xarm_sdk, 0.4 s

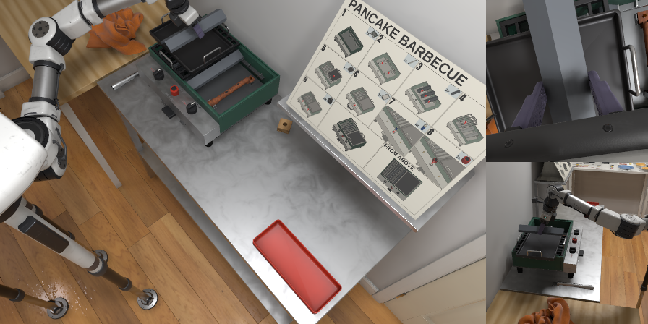R 879 -1 228, 33 -8 -94, -25 -97 0, 54. Base. Camera 158 -706 1133, 39 27 -88, 58 -82 0
arm.set_servo_cartesian([879.1, -1.1, 228.0, -179.8, -19.8, -14.3])
arm.set_gripper_position(414)
base.move(0.0, 0.0, 0.0)

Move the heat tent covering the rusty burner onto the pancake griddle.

arm.set_servo_cartesian([896.3, 70.3, 218.3, -179.4, -20.1, -14.1])
arm.set_gripper_position(338)
